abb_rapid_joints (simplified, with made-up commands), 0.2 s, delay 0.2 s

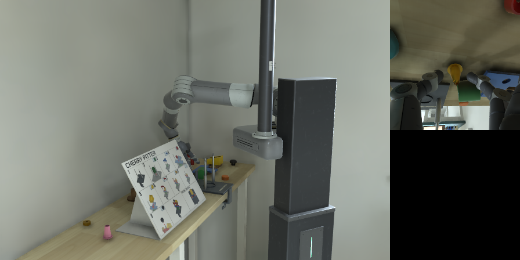R joints -63 81 -57 85 32 74 15, 566 184 36, -14 -32 -94, 77 -62 10, 48, tips 0 -36 176, 30 125 157, 0 35 178, -30 118 163. Torso joints 926. Base. Camera -1246 993 654, 89 -42 -19, -43 -90 0
MoveAbsJ [-62.8,80.6,-56.8,85.3,32.5,74.2,14.7], v10, fine, tool0;
g_MoveTo 47.7;
Set_thumb [0.0,-35.8,176.0];
Set_index [30.3,124.9,156.6];
Set_middle [0.0,35.1,178.4];
Set_ring [-30.3,118.1,162.7];
Set_torso [926.2];
Set_base [0.0,0.0,0.0];

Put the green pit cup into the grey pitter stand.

MoveAbsJ [-62.6,75.2,-58.6,89.2,32.0,76.4,15.7], v150, fine, tool0;
g_MoveTo 70.3;
Set_thumb [0.0,-47.6,175.6];
Set_index [30.3,125.4,156.2];
Set_middle [0.0,45.9,178.3];
Set_ring [-30.3,121.1,159.7];
